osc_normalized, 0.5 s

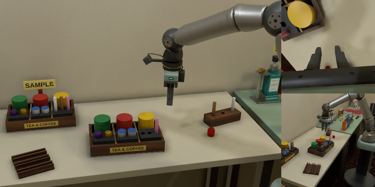R 353 -427 948, 1 0 -100, -33 -94 0, 30. Camera 745 754 1573, -21 -87 -44, -97 23 2

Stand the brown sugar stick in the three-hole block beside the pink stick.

[-0.772, -0.051, 0.027, 0.000, 0.000, 0.000, 0.45]
